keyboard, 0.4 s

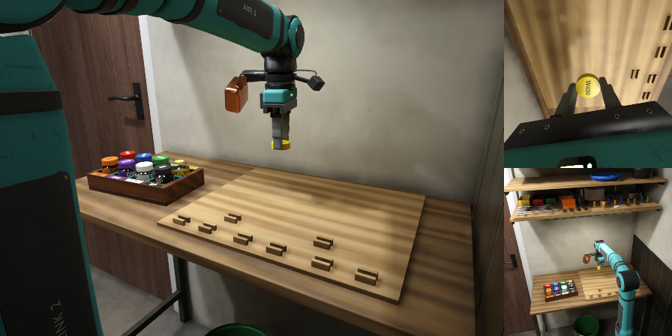R 63 180 733, 1 100 0, -36 0 -93, 41. Camera 331, -1 31 95, 100 2 0

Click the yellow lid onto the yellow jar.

> a89 w35 x10
